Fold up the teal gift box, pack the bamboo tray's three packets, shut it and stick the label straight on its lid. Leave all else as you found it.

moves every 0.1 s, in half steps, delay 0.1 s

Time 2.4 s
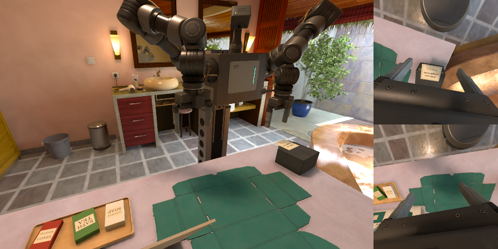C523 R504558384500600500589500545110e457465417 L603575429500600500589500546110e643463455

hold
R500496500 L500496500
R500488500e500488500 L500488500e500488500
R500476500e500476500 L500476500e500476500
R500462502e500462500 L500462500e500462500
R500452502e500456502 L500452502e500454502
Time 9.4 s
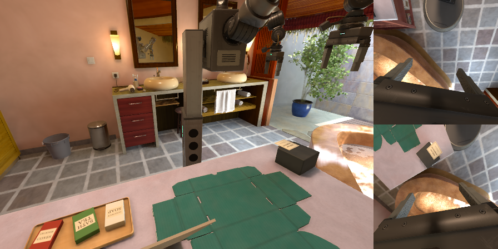C523 R632513410500600500490500599110e580420378 L625529519500600500489500599110e610417565

B429500500
B428500500
B429500500
B433500500
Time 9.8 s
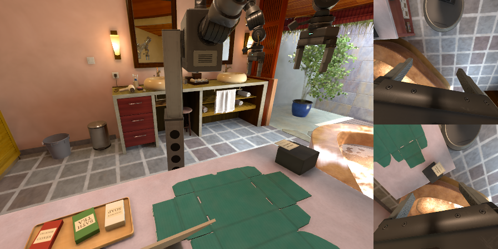C523 R606513407500600500489500599110e558420375 L599529516500600500489500599110e588417563

B438500500
B441500500
B448500500
B456500500
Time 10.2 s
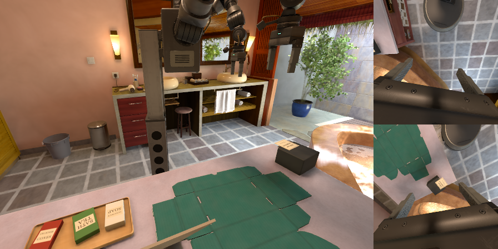C523 R579513404500600500489500599110e531420372 L572529513500600500489500599110e561417560

B465500500
B474500500
B483500500
hold
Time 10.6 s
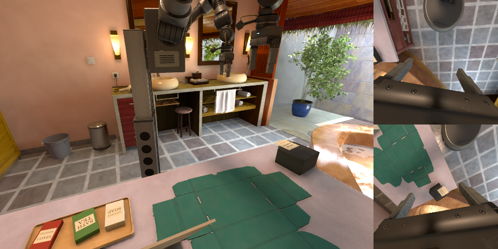C523 R562512402500600500489500599110e514420370 L555529511500600500489500599110e544417558

B499500496
B501500488
B500500479
R495498497 B500500470
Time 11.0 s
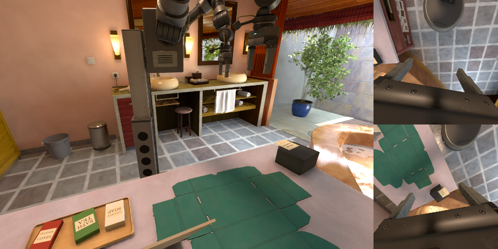C523 R561513401500600500491500600110e512420369 L555529510500600500490500600110e545417557

B500500462
B500500453
L500500498 B500500446
R500502500 B500500441
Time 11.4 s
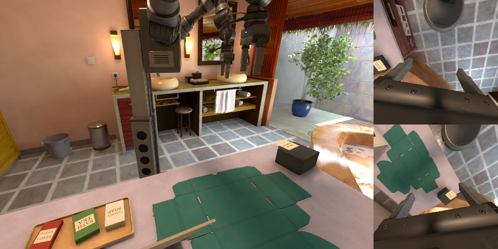C523 R546512389500600500503500600110e491420363 L554529498500600500503500600110e551417543

B500500435
B500500428
R496498499 B500500423
B500500421
